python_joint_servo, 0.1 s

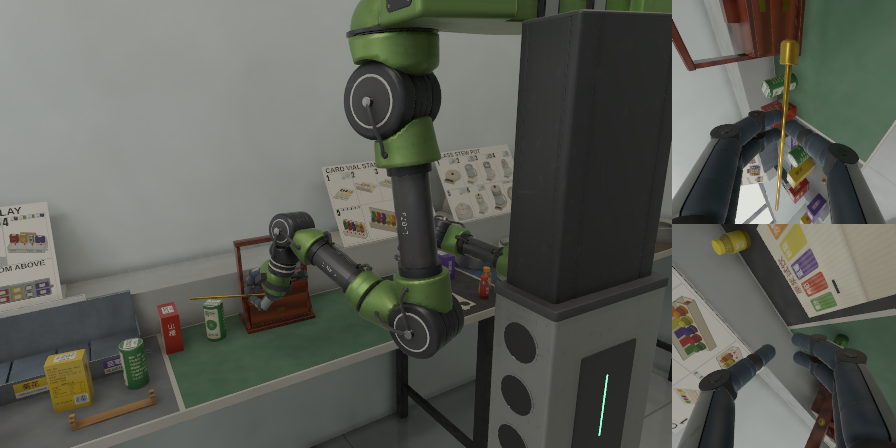R joints -18 -7 105 -61 -34 -98, 609 -128 166, 70 9 -71, -67 42 -61, 18, tips 0 -18 146, 12 17 147, -12 17 147. L joints 24 -16 131 -10 -99 -20, 446 392 203, 77 26 -59, -63 10 -77, 2, tips 0 9 146, 12 -10 147, -12 -9 146. Torso joints 705. Base. Camera -577 626 664, 88 -39 -27, -42 -91 -4
right.servo_j([-0.306, -0.114, 1.826, -1.068, -0.586, -1.708])
right.gripper.move(0.018)
right.move_thumb(0.000, -0.018, 0.146)
right.move_index(0.012, 0.017, 0.147)
right.move_middle(-0.012, 0.017, 0.147)
left.servo_j([0.413, -0.275, 2.291, -0.173, -1.728, -0.342])
left.gripper.move(0.002)
left.move_thumb(0.000, 0.009, 0.146)
left.move_index(0.012, -0.010, 0.147)
left.move_middle(-0.012, -0.009, 0.146)
torso.move(0.705)
base.move(0.000, 0.000, 0.000)

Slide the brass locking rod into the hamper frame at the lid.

left.servo_j([0.270, -0.296, 2.321, -0.143, -1.733, -0.261])
left.gripper.move(0.000)
left.move_thumb(0.000, 0.002, 0.142)
left.move_index(0.012, -0.005, 0.145)
left.move_middle(-0.012, -0.004, 0.144)
